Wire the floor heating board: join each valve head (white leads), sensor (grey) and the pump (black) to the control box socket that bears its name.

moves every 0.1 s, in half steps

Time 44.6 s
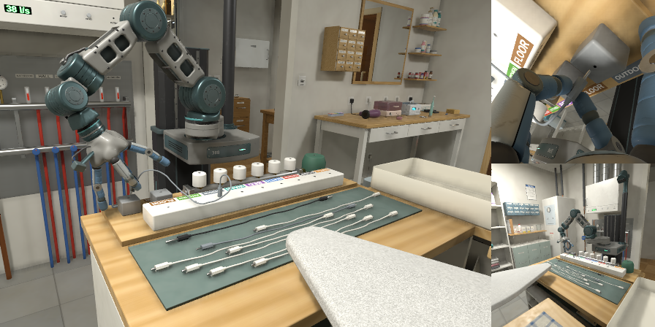C516 R430581457547585523455500589008t500486657i597500656m500512656r403500656e433478481

hold
hold
R497504499t500506497m500490494
R496508501t500507497m500488494
R493510500
R494510499
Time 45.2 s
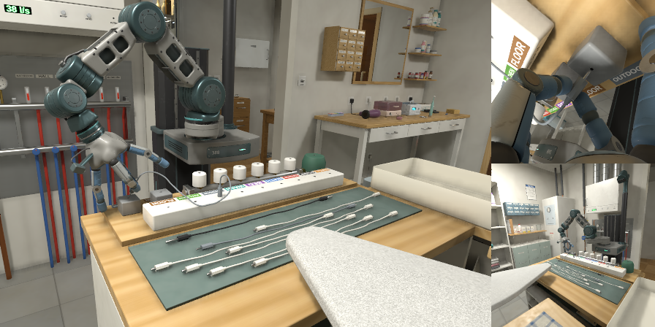C516 R429582457548585524455500589008t500486657i597500656m500512656r403500656e432479481

hold
R499502498
R496500498
R492500496
R491498494
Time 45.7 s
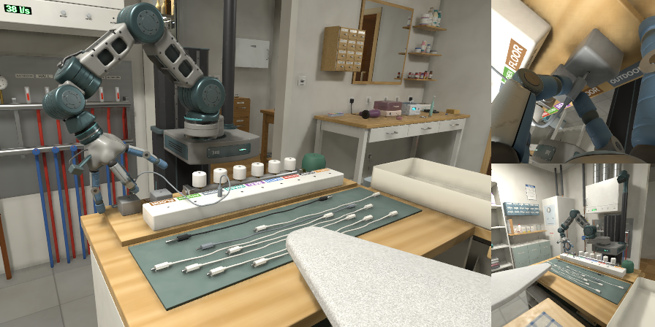C516 R428582456548585524455500589008t500486657i597500656m500512656r403500656e431479480

R491500494
R492500496
R492500496
R491502494
R491502494
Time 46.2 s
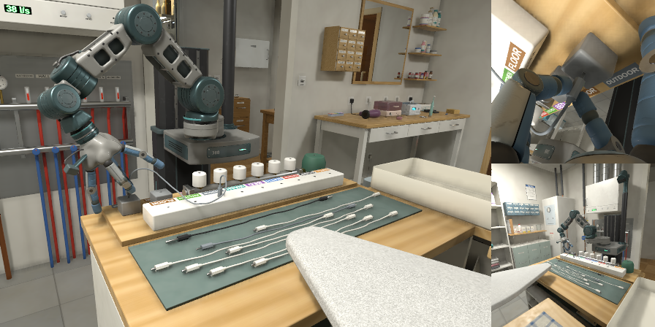C516 R426582455548585524455500589008t500486657i597500656m500512656r403500656e430480480

hold
hold
hold
hold
R500504500
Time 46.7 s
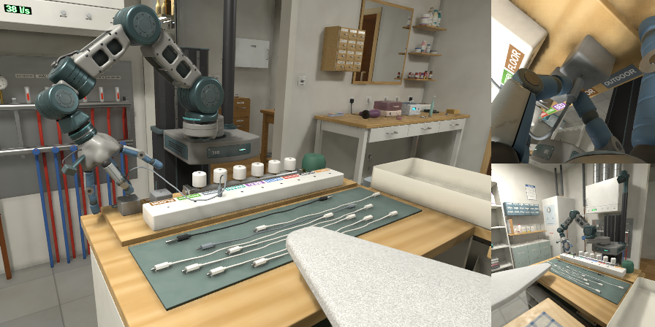C516 R425582455547585524455500589008t500486657i597500656m500512656r403500656e429481480

R500508500
R500510500
R499512498
hold
R500502500
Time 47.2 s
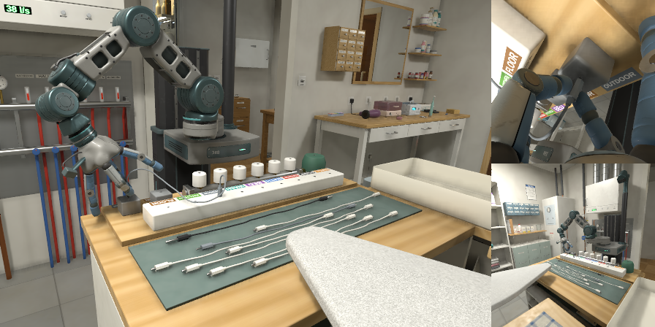C516 R425584455548585524455500589007t500486657i597500656m500512656r403500656e429481479

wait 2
Rt500506497m500492496
Rt500502499m500497499
Rt500499500m500501500
Rt500497500m500503500
Rt500495500m500505500
R500500500t500494500i513500493m500507500r487500493
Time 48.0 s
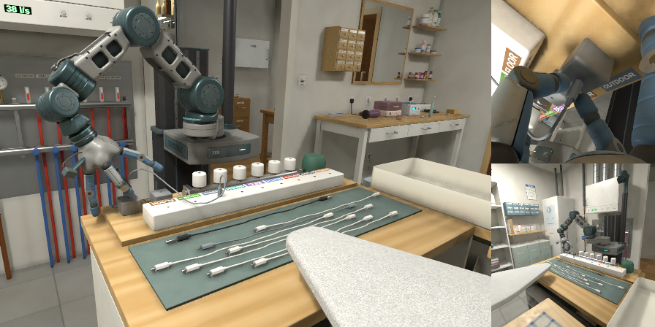C516 R425584455547585523455500589016t500481658i598500656m500516656r402500656e429481479

Rt500496500i518500489r482500489
Ri518500488m500504501r482500489
Ri515500489r485500489
Ri510500492
Ri507500494r493500494
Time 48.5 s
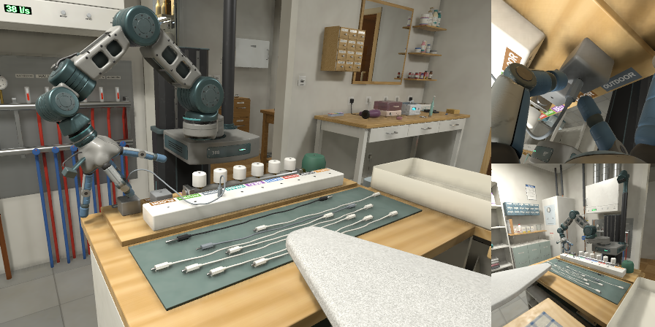C516 R425584455547585523455500589024t500478658i621500640m500521657r379500641e429481479

hold
hold
R499498498
R498496497
hold
hold
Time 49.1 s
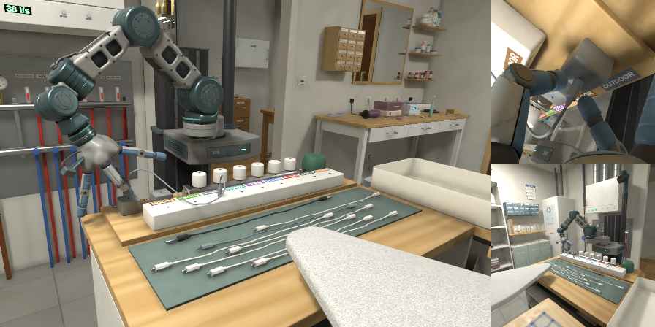C516 R425583454547585524455500589024t500478658i624500639m500521657r376500638e429481479

hold
Rt500505500m500495500
hold
Rt500505500m500495500
Rt500506500m500495500
Rt500505500m500495500
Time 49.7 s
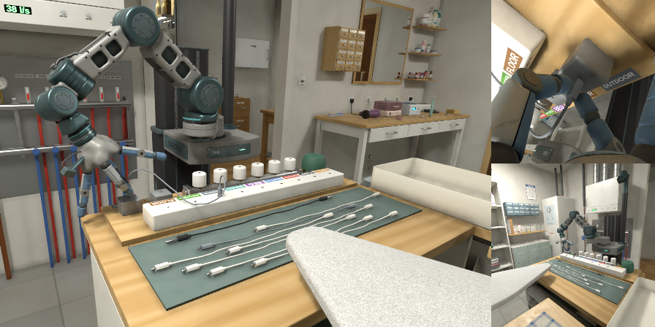C516 R425583454547585523455500589011t500485658i624500639m500515658r376500638e429481479

Rm500495500
Rt500503498m500495497
Rt500506496i498500502m500491494r504500504
Rt500508495i494500506m500487492r507500506
Ri493500506
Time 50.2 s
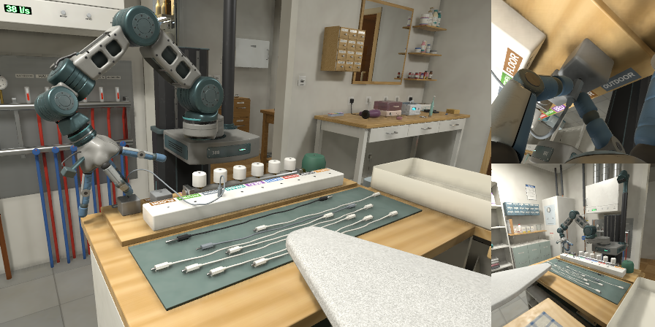C516 R425583454547585524455500589008t500487657i620500642m500514657r381500642e429481479

Ri492500506r507500505
Ri493500506r507500505
Ri493500505r507500505
Ri493500505r507500505
Rr507500505
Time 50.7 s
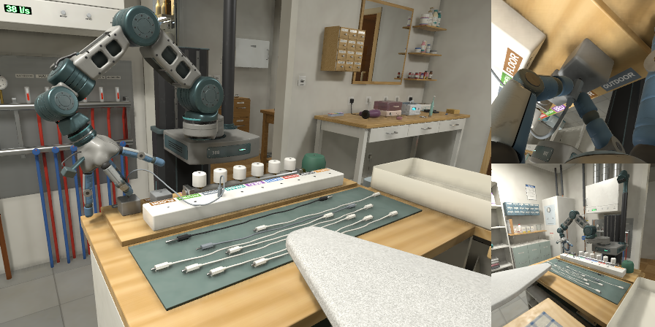C516 R425583454547585524455500589008t500487657i609500650m500514657r391500650e429481479

Rt500510495m500484491r507500504
Rt500517490i499500500m500473482r503500502
R502500499t500523485m500464474r502500501
R503504501t500523485i498500501m500464473r503500501
R503508501i494500503
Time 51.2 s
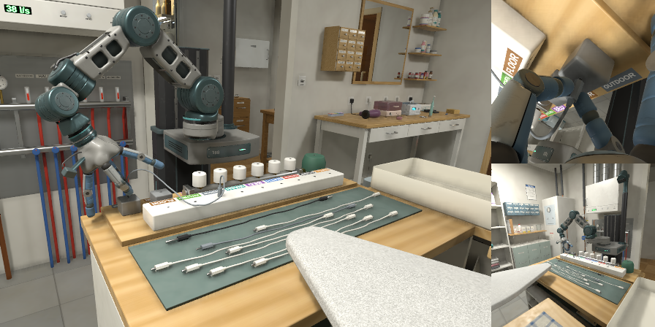C516 R425584454547585524455500589006t500488656i606500651m500513657r397500653e429481479

R501514502i493500504r504500502
R500516500r505500502
R502514499i495500502
hold
R500504500
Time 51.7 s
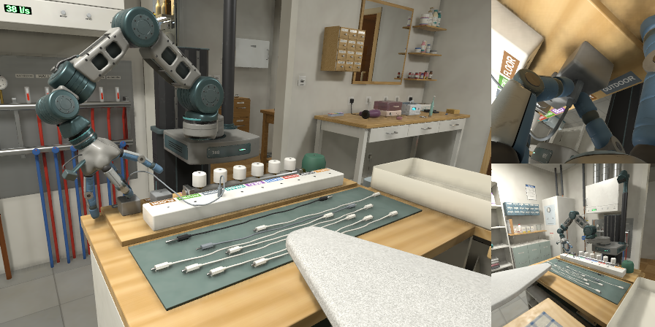C516 R425585454547585524455500589006t500488656i598500655m500513657r403500656e429482479

R500498500
hold
hold
Rt500517490m500472481
Rt500506497m500490495
Rt500499500m500501500
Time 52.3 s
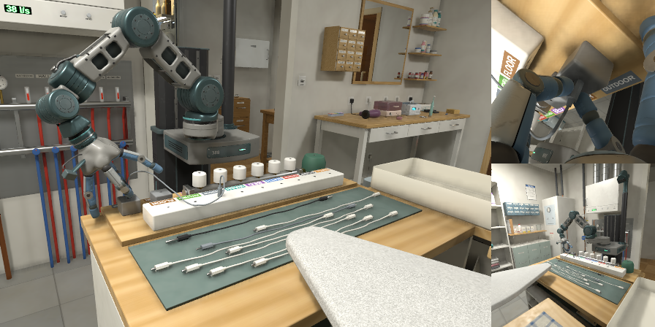C516 R425585454547585524455500589008t500487657i598500655m500514657r403500656e429482479

Rt500497500m500503500
Rt500495500m500505500
R500500500t500482500i512500494m500517500r488500494
Rt500474501i518500489m500528500r485500492
Rt500476501i515500491m500525500r482500489
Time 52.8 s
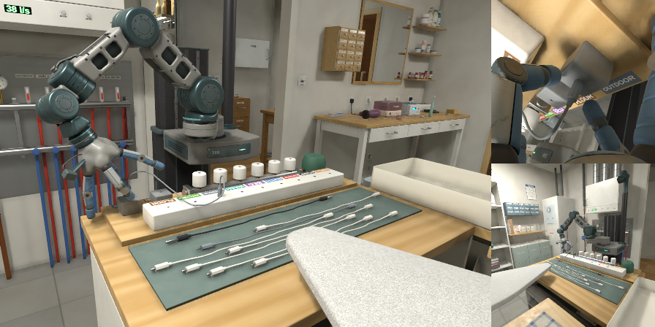C516 R425585454547585523455500589042t500469657i607500651m500530658r394500651e429482479

Ri513500490m500515500r486500490
Ri509500493r488500491
Ri508500494r492500493
Ri504500497r495500496
Ri503500497
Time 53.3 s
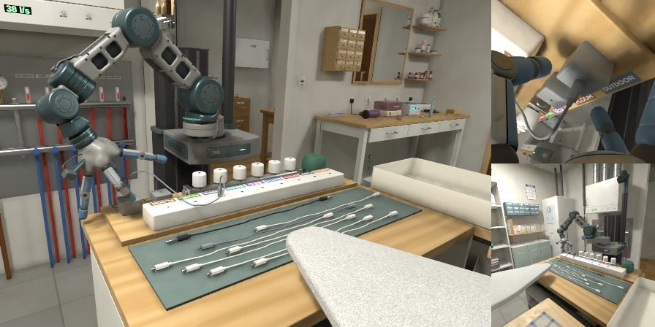C516 R425585454547585523455500589071t500455658i622500640m500544658r377500639e429482479

hold
R500494500
R502462499
R503430498498500504500
R510420493492500517500
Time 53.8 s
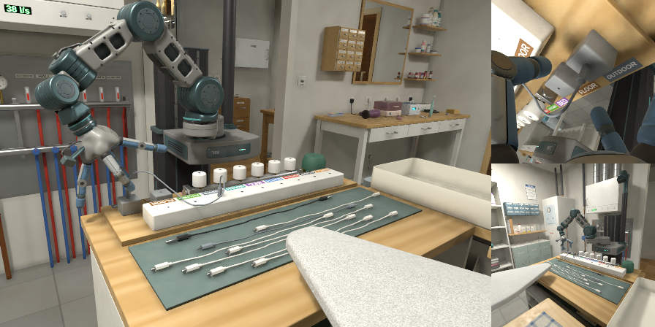C516 R425575454545587522455500589071t500455658i624500638m500544658r376500638e431478481

R519428490485498529500
R529444486481498537500
R531460485479498540500
R538470477480498542500
R549474470482496541500
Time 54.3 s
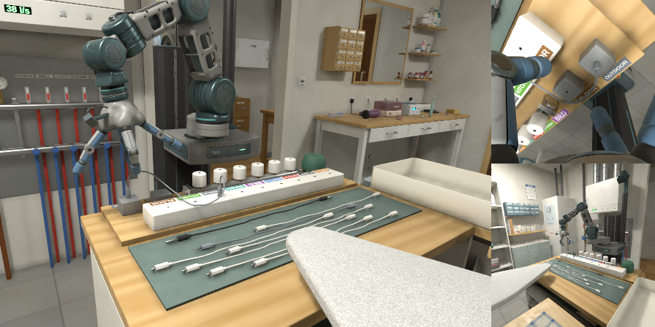C516 R433564448512599506454501589071t500455658i624500638m500544658r376500638e459464494

R565478457485494532500
R576484445491494518500
R583492438496494508500
R585500436499494503500
R585510436500494500500
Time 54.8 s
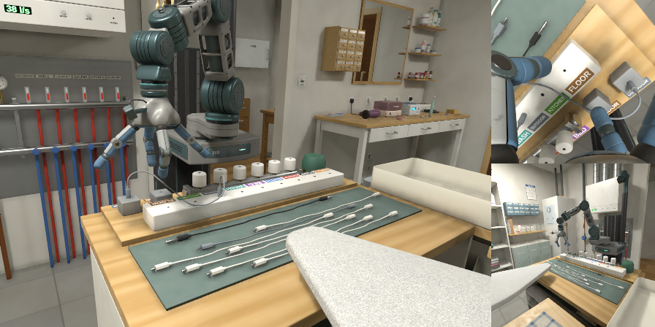C516 R453561433500600500449500586071t500455658i624500638m500544658r376500638e475463494

R582520439500494500500
R577536442500494500500
R569552449
R552574463497496499500
R534590475
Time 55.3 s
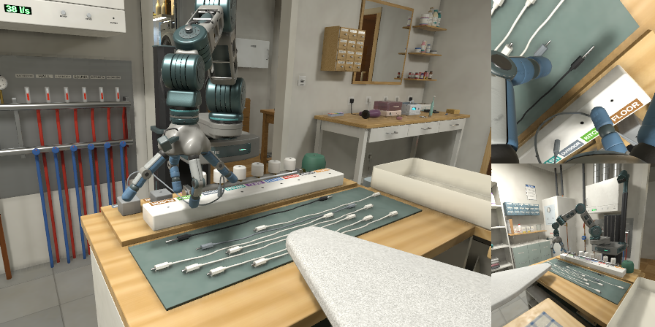C516 R470575420500600501446499584071t500455658i624500638m500544658r376500638e480470481

R517592486
R507586493
R500570500
R499554503
R498540501
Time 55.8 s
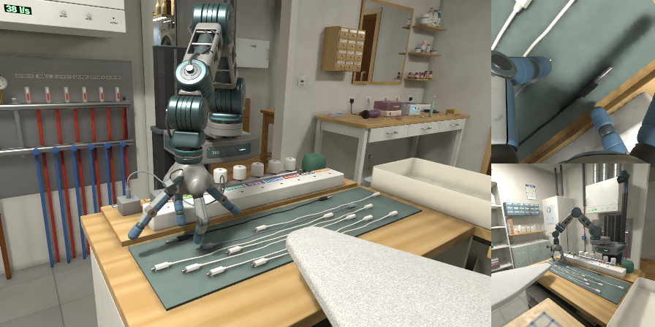C516 R472594419500600500446500584071t500455658i624500638m500544658r376500638e480478471

R500532500
R502520496
R507510488
R509506484
R511504483
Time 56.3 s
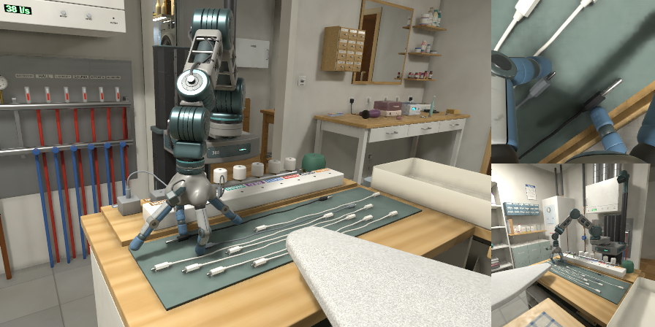C516 R473598417500600500446500584071t500455658i624500638m500545658r376500638e480482468

R511502483
R511500483
R511500483
R511500483t500499500
hold
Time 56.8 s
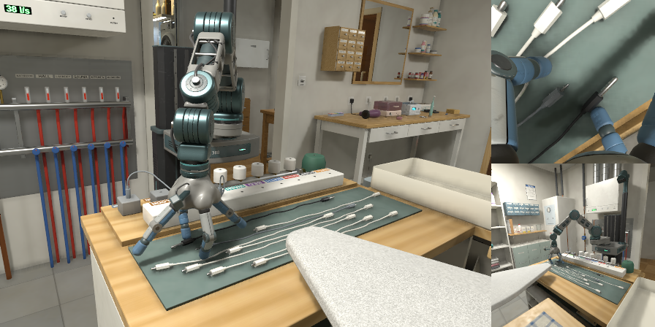C516 R476598412500600500446500584071t500455658i624500638m500545658r376500638e481484466

R502498499
R498484504
R496474505
R498478504
hold
